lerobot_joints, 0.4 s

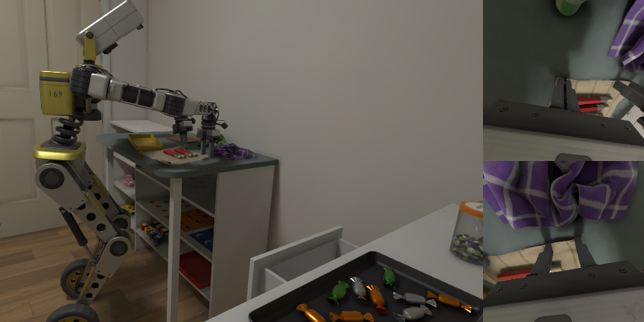R joints 79 9 -88 61 80 -85 25, 530 -33 813, 0 0 -100, 46 -89 0, 42. L joints 66 44 -76 104 75 -73 84, 451 119 817, 12 -29 -95, 42 -86 31, 2. Torso joints 354. Base. Camera 191 -1490 1142, 32 92 -23, 95 -31 7
{"right_j1.pos": 78.6, "right_j2.pos": 8.8, "right_j3.pos": -87.7, "right_j4.pos": 61.2, "right_j5.pos": 80.0, "right_j6.pos": -85.1, "right_j7.pos": 24.9, "right_grip.pos": 39, "left_j1.pos": 65.6, "left_j2.pos": 43.7, "left_j3.pos": -76.4, "left_j4.pos": 104.3, "left_j5.pos": 75.3, "left_j6.pos": -73.0, "left_j7.pos": 83.8, "left_grip.pos": 2, "t1.pos": 354.3, "forward.pos": 0.0, "left.pos": 0.0, "turn_left.pos": 0.0}

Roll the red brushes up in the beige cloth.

{"right_j1.pos": 78.3, "right_j2.pos": 8.7, "right_j3.pos": -87.9, "right_j4.pos": 60.8, "right_j5.pos": 79.9, "right_j6.pos": -84.9, "right_j7.pos": 24.8, "right_grip.pos": 39, "left_j1.pos": 66.3, "left_j2.pos": 40.5, "left_j3.pos": -76.4, "left_j4.pos": 102.1, "left_j5.pos": 75.0, "left_j6.pos": -73.8, "left_j7.pos": 84.7, "left_grip.pos": 5, "t1.pos": 353.9, "forward.pos": 0.1, "left.pos": 0.0, "turn_left.pos": 0.0}
